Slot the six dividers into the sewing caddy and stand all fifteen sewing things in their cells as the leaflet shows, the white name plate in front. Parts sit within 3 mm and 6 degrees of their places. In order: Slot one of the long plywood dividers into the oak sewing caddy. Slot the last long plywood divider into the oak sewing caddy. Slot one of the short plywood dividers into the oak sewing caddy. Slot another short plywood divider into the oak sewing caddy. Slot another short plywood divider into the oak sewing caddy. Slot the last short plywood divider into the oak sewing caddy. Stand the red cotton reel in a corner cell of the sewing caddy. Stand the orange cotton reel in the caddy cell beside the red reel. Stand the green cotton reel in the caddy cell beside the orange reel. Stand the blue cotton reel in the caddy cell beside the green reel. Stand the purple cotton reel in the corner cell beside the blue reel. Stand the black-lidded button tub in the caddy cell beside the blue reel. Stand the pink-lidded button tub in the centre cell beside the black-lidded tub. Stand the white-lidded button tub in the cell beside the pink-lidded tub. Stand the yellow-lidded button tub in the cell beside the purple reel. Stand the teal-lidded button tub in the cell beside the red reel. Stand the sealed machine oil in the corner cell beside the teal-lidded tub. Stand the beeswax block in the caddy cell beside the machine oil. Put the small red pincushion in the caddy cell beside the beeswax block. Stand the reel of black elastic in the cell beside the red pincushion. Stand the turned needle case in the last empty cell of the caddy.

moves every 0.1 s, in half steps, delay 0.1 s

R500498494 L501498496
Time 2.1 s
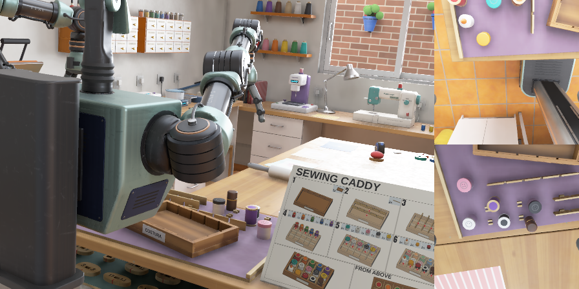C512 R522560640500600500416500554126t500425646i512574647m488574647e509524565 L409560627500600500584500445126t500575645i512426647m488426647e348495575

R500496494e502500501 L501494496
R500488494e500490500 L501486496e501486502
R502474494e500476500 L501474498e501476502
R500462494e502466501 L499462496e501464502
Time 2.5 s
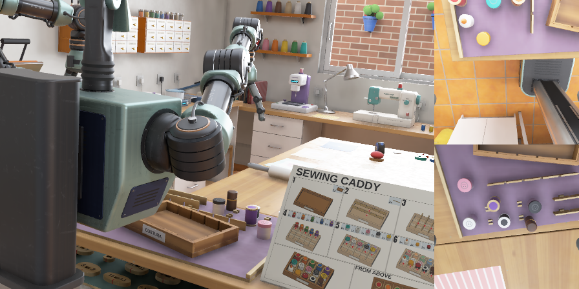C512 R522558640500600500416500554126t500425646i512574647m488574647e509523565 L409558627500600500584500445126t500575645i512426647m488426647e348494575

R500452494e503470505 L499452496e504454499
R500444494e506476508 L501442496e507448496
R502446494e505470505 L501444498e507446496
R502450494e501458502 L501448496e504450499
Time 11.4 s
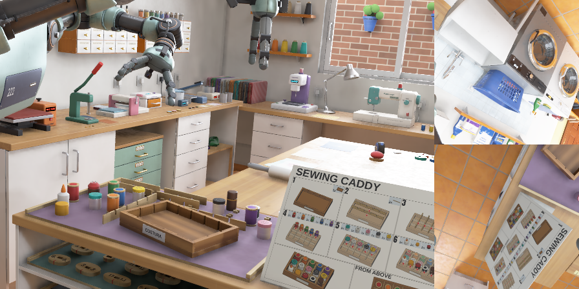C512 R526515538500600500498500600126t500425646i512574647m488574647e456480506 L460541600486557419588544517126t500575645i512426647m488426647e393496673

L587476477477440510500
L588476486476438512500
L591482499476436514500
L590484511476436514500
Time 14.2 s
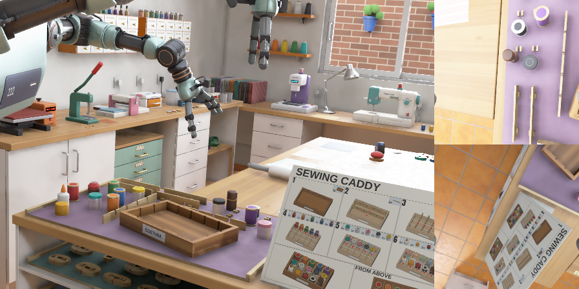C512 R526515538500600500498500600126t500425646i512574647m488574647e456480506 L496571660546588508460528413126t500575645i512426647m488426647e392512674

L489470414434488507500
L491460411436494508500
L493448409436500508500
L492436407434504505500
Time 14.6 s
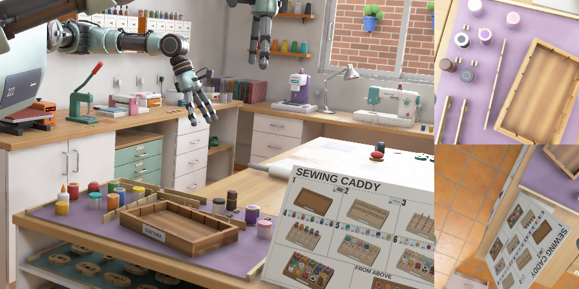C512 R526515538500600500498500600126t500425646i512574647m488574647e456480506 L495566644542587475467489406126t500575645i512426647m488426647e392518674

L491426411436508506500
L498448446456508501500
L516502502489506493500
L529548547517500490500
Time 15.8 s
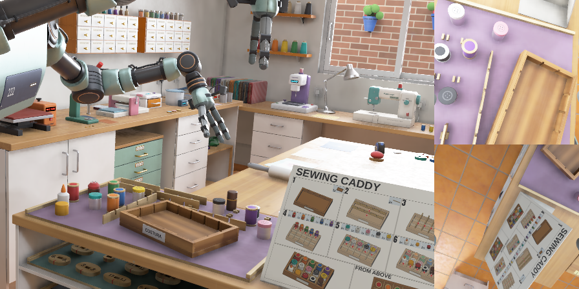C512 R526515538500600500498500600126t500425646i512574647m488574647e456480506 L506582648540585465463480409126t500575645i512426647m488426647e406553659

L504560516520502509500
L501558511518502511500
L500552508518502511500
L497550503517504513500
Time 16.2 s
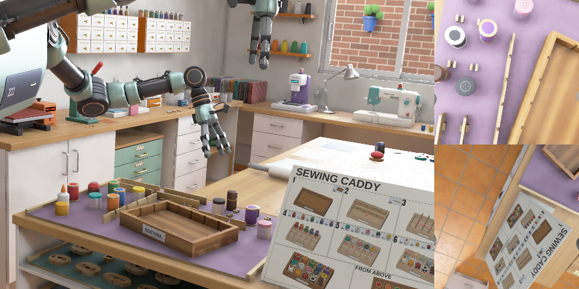C512 R526515538500600500498500600126t500425646i512574647m488574647e456480506 L507595652532591476463489408126t500575645i512426647m488426647e412560652

L496548501515504514500
L495544497513504514500
L495540495513504512500
L494536492511504511500
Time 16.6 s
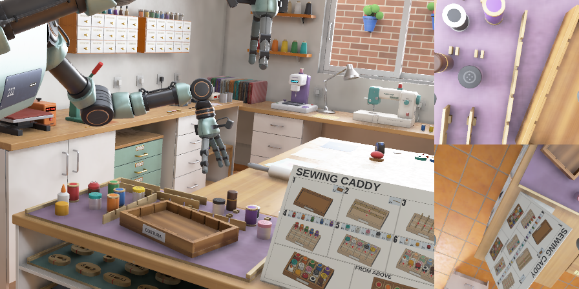C512 R526515538500600500498500600126t500425646i512574647m488574647e456480506 L507606653523596484461494408126t500575645i512426647m488426647e417565645

L492534490511506513500
L490530489511506513500
L493526488510504511500
L493522488508504510500
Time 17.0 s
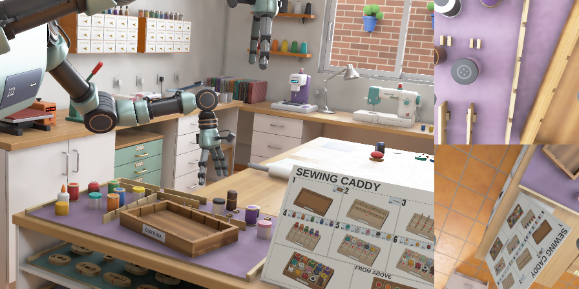C512 R526515538500600500498500600126t500425646i512574647m488574647e456480507 L506612651515598490458497409126t500575645i512426647m488426647e420567641

L493520488508506510500
L493518488508506510500
L493516488506504510500
L493512488504504507500
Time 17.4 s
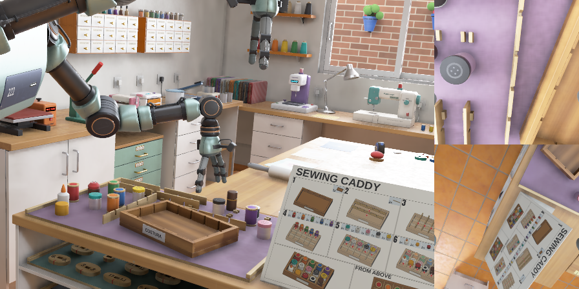C512 R526515538500600500498500600126t500425646i512574647m488574647e456480507 L504618649506600495455499411126t500575645i512426647m488426647e423569634

L494508490505502505500
L494508490505502505500
L494504492503502505500
L496502493503502505500
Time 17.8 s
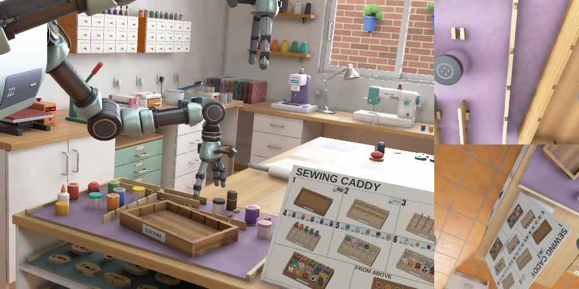C512 R526515538500600500498500600126t500425646i512574647m488574647e456480507 L504620648502600498453499412126t500575645i512426647m488426647e424570632

L495502495501502502500
hold
hold
hold
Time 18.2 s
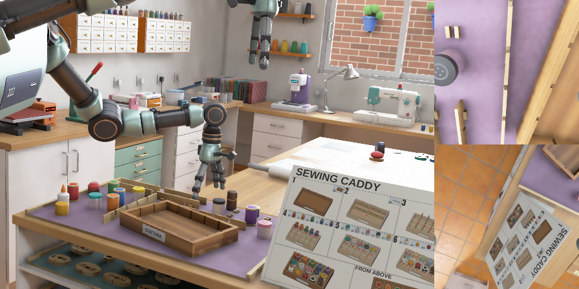C512 R526515538500600500498500600126t500425646i512574647m488574647e456480507 L503621647500600499452499412126t500575645i512426647m488426647e425571631

hold
hold
L497496495
L497494495
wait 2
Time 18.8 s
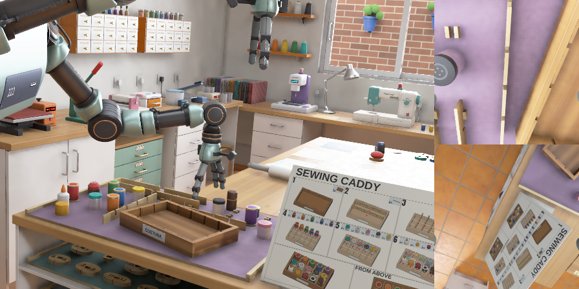C512 R526515538500600500498500600126t500425646i512574647m488574647e456480507 L503621647500600499452499412126t500575645i512426647m488426647e425571631

Lt500499500i500501500m500501500
Lt500491500i500509500m500509500
Lt500488500i500512500m500512500
Lt500489500i500511500m500511500
Lt500492500i500511500m500511500
Lt500493500i500511500m500511500
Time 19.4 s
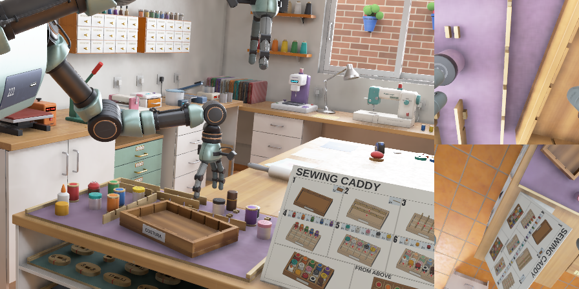C512 R526515538500600500498500600126t500425646i512574647m488574647e456480507 L503621647500600499452499412108t500563646i512438647m488438647e425571631

Lt500494500i500511500m500511500
Lt500494500i500511500m500511500
Lt500494500i500511500m500511500
Lt500493500i500511500m500511500
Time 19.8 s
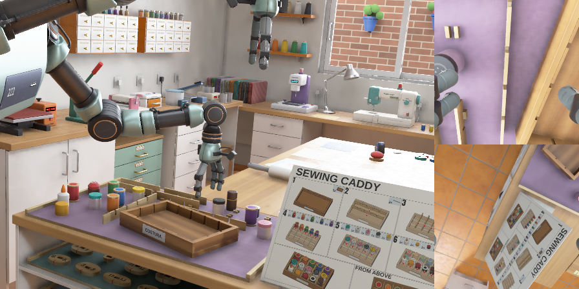C512 R526515538500600500498500600126t500425646i512574647m488574647e456480507 L503621647500600499452499412089t500556646i512450647m488450647e425571631

Lt500492500i500511500m500511500
Lt500491500i500512500m500512500
Lt500491500i500512500m500512500
Lt500491500i500512500m500512500
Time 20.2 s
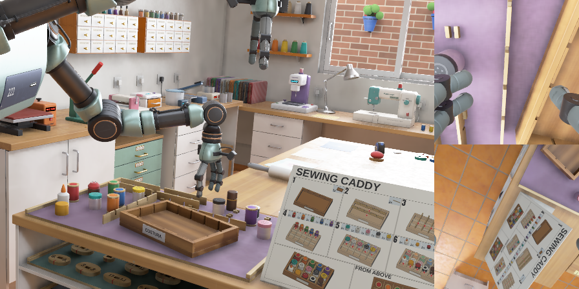C512 R526515538500600500498500600126t500425646i512574647m488574647e456480507 L503621647500600499452499412065t500546646i512465647m488465647e425571631

Lt500491500i500513500m500513500
Lt500489500i500513500m500513500
Lt500488500i500506500m500506500
Lt500487499i500506499m500506499
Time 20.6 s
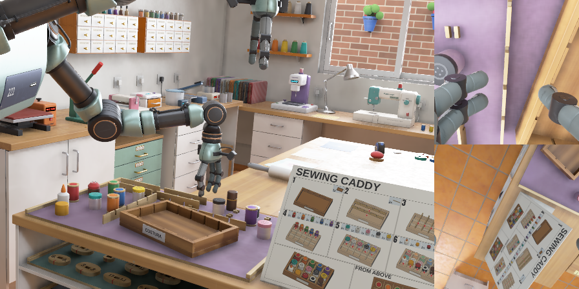C512 R526515538500600500498500600126t500425646i512574647m488574647e456480507 L503621647500600499452499412039t500535646i512479647m488479647e425571631

Lt500487499
Lt500497499i500504499m500504499
Lt500491497i500510497m500510497
Lt500495500i500501500m500501500
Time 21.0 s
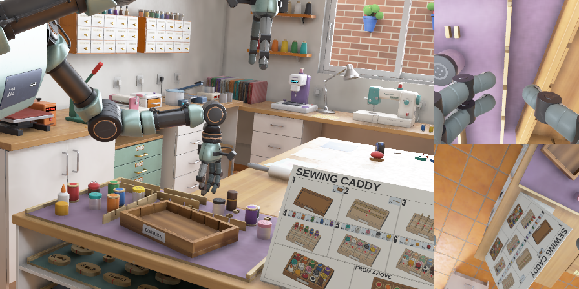C512 R526515538500600500498500600126t500425646i512574647m488574647e456480507 L503621647500600499452499412023t500523645i512483646m488483646e425571631

Lt500497501i500499501m500499501
Lt500499502
Lt500495498i500504499m500504499
Lt500498500i500499500m500499500
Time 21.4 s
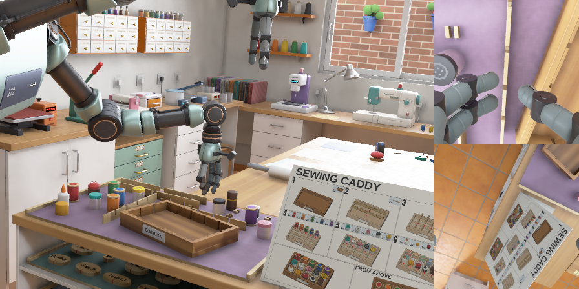C512 R526515538500600500498500600126t500425646i512574647m488574647e456480507 L503621647500600499452499412018t500519646i512484646m488484646e425571631

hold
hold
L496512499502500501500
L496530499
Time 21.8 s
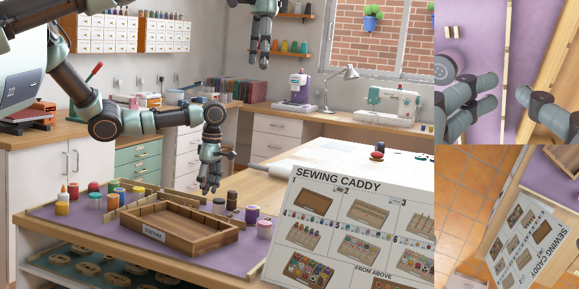C512 R526515538500600500498500600126t500425646i512574647m488574647e456480507 L503621647500600499452499412016t500517645i512484646m488484646e425571631

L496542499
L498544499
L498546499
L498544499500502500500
